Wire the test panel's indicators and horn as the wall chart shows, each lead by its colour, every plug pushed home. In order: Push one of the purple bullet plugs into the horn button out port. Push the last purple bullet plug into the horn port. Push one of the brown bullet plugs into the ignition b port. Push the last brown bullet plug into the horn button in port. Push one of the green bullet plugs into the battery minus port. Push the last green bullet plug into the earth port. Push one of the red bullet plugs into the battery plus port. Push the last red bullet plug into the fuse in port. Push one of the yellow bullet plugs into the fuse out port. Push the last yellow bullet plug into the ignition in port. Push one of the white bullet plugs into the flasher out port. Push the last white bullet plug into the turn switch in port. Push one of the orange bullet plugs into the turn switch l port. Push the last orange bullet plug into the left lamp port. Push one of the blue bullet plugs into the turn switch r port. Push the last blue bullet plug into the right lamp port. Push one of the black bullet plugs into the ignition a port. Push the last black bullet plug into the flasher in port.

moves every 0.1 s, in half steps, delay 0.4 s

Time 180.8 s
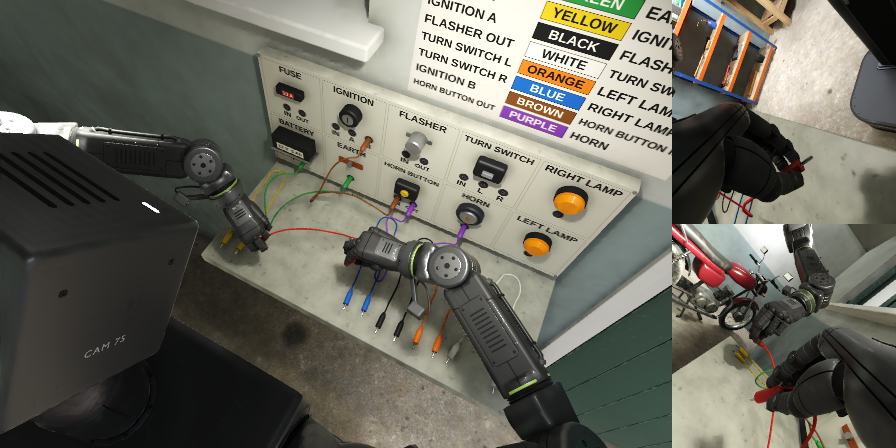C558 R501681345460587530419451534003t511530606i521546606m505546606r492535547l482535543e561651256 L453691360523596518450496586007t513471605i519452605m505451605r492466549l482466544e365624360

R478474524e495488535 L505474508545524448500
R480476522t504513495r499501499 L505474508540522454500
R485482515 L507472507531516465500
R489488511 L507472507522510476500
L506480503513506487500
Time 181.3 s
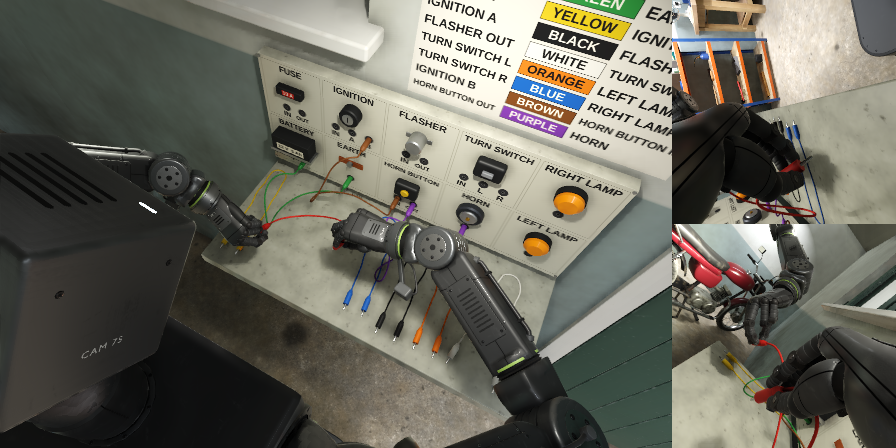C558 R495675351461587530419452534003t511530606i521546606m505546606r492535547l482535543e560651263 L455684363563567539463482591007t513471605i519452605m505451605r492465548l482465543e353623351

L504488502
Rt502513496
hold
hold
hold
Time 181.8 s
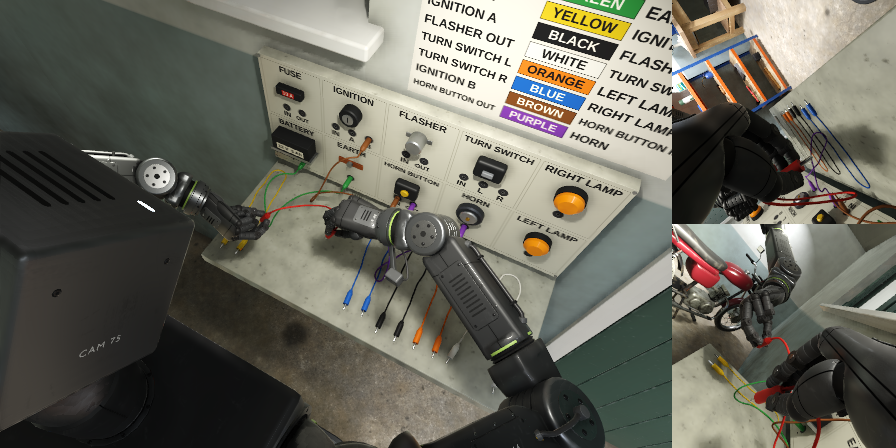C558 R492672355461587530419452534004t512530605i521546606m505546606r491536547l482535543e559649268 L457677365581541542468471590007t513471605i519452605m505451605r492465548l482465543e350623347

hold
B500501500
B500507500
B499519500
B499532500
B499542500
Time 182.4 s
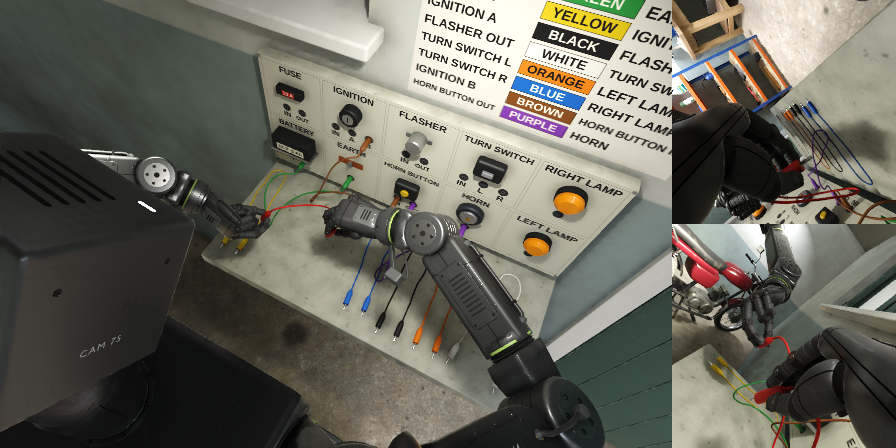C558 R492672355461587531419451534004t512530605i521546606m505546606r491536547l482535543e559649268 L457677365581540542468470590007t513471605i519452605m505451605r492465548l482465543e350623347

R488498503 B499551500
B498557500
B498559500
B499559500
B499556501
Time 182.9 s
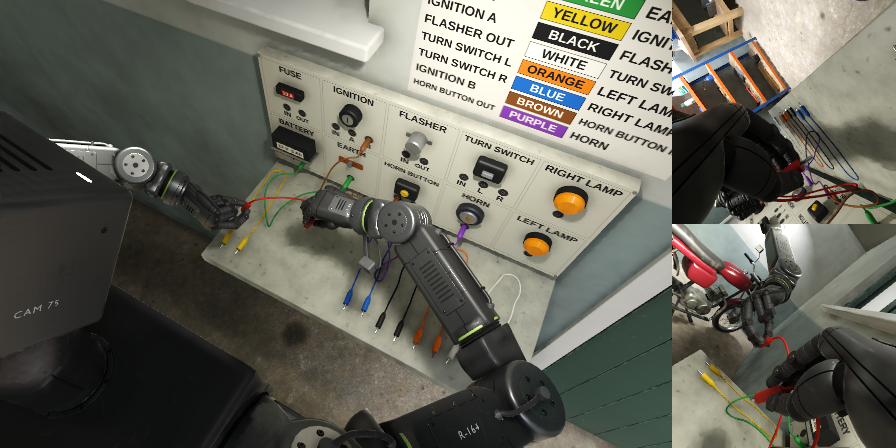C558 R479672361460587531419451534004t512530605i521546606m505546606r491536547l482535543e548649274 L444677372581540542468470590007t513471605i519452605m505451605r492465548l482465543e339623353

B499550501
B499541500
B499530500
B499518500
Lt500487496i499508497r500499499l500499499
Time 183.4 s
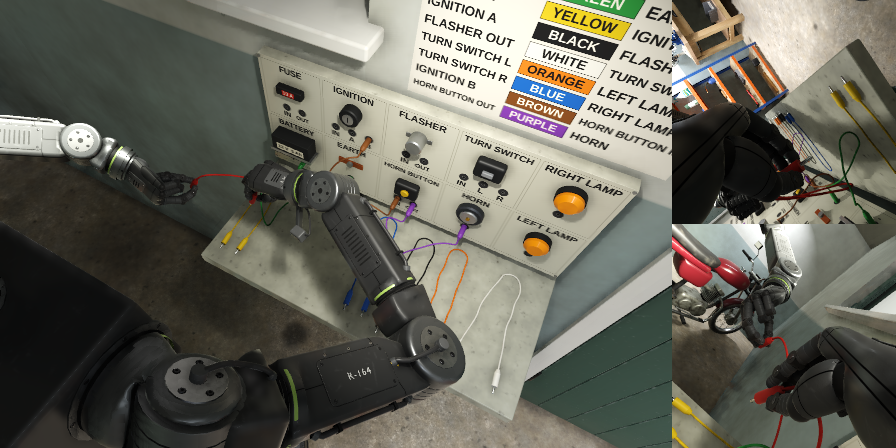C558 R451672376461587530419452534004t512530605i521546606m505546606r491536547l482535543e521649288 L416677386581540542468471590007t513471605i519452605m505451605r492465548l482465543e311623367

Rt501513496
hold
hold
hold
hold
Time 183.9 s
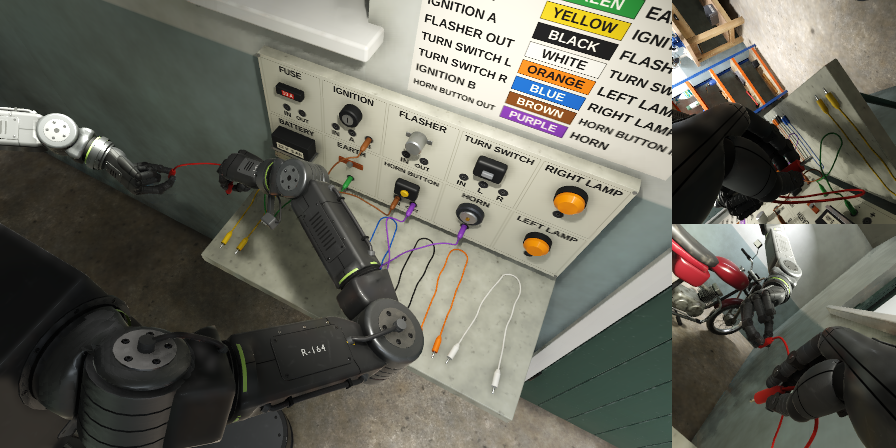C558 R441672381461587530419452534004t512530605i521546606m505546606r491536547l482535543e509649294 L406677391582539542468470590007t513471605i519452605m505451605r492465547l482465543e299623373

hold
hold
hold
R507498507503498494500
R512496519509494483500
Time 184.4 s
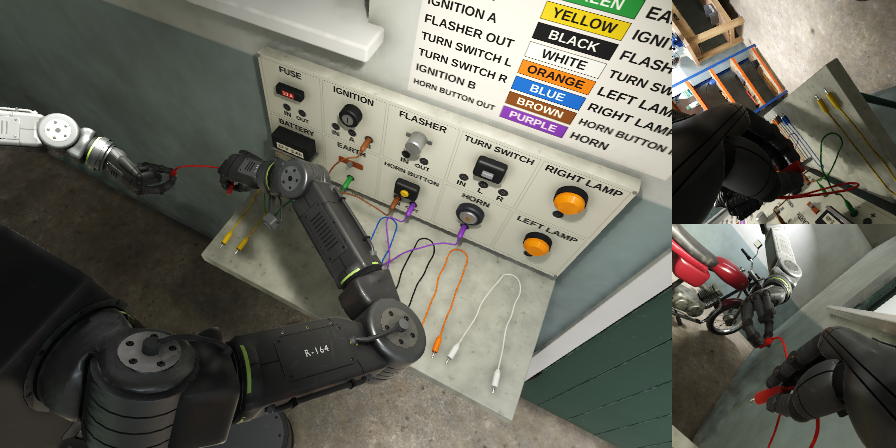C558 R441672381461587530419452533004t511530605i521546606m505546606r491536547l482535543e509649294 L407677391581540542468470590007t512472605i520453605m505451605r492464547l481464542e299623373

R514500527517488466500
R514508527524484452500
R510514523529482441500 Lt502487496
R510518519532480437500t502515496i498492497m499493497
R508520517532478435500t502516495
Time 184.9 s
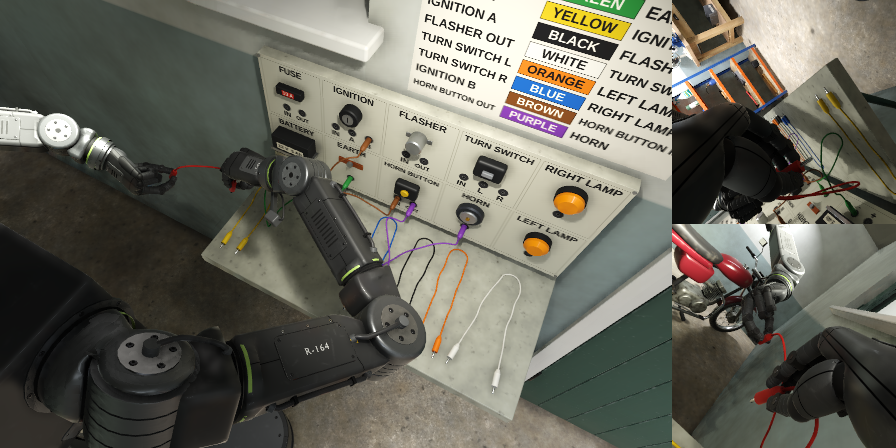C558 R443672383465588532416455531004t511530605i521546606m505546606r491536547l482535543e509648296 L407677391581540542468470590007t512472605i520453605m505451605r492464547l481464542e299623373

R510524517532478435500t503517495i498491497m499492497
R510526517532480435500
R510528519532480435500
R510530519530480437500t503513495i496489495m500495497
R512532519530480437500t503516494i496490496m500494496
